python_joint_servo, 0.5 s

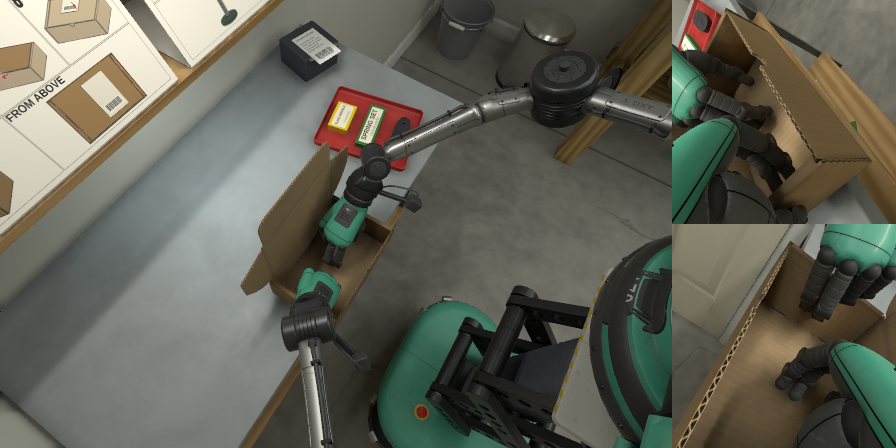R joints 74 21 -100 68 113 -43 -56, 485 19 16, -4 0 -100, 5 100 0, 52, tips 15 14 124, 24 82 125, 6 80 124, -10 40 64, -22 39 59. L joints 71 56 -94 100 83 -40 -53, 474 169 44, 31 17 -94, -4 99 17, 17, tips 17 -30 124, 23 -62 124, 6 -62 122, -10 -42 58, -22 -41 53. Torso joints 313. Base. Camera 355 321 814, 20 -38 -90, -83 -55 5
right.servo_j([1.299, 0.374, -1.750, 1.193, 1.973, -0.754, -0.972])
right.gripper.move(0.052)
right.move_thumb(0.015, 0.014, 0.124)
right.move_index(0.024, 0.082, 0.125)
right.move_middle(0.006, 0.080, 0.124)
right.move_ring(-0.010, 0.040, 0.064)
right.move_little(-0.022, 0.039, 0.059)
left.servo_j([1.242, 0.978, -1.633, 1.752, 1.451, -0.699, -0.932])
left.gripper.move(0.017)
left.move_thumb(0.017, -0.030, 0.124)
left.move_index(0.023, -0.062, 0.124)
left.move_middle(0.006, -0.062, 0.122)
left.move_ring(-0.010, -0.042, 0.058)
left.move_little(-0.022, -0.041, 0.053)
torso.move(0.313)
base.move(0.000, 0.000, 0.000)

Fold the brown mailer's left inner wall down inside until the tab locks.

right.servo_j([1.284, 0.357, -1.758, 1.159, 1.973, -0.766, -0.986])
right.gripper.move(0.059)
right.move_thumb(0.015, 0.010, 0.124)
right.move_index(0.024, 0.084, 0.125)
right.move_middle(0.006, 0.084, 0.126)
right.move_little(-0.021, 0.039, 0.058)
left.servo_j([1.086, 1.039, -1.504, 1.673, 1.875, -0.591, -1.366])
left.gripper.move(0.000)
left.move_thumb(0.018, -0.067, 0.106)
left.move_index(0.022, -0.048, 0.119)
left.move_middle(0.006, -0.055, 0.120)
left.move_ring(-0.011, -0.043, 0.057)
left.move_little(-0.022, -0.041, 0.052)
torso.move(0.312)
base.move(0.000, 0.000, 0.001)
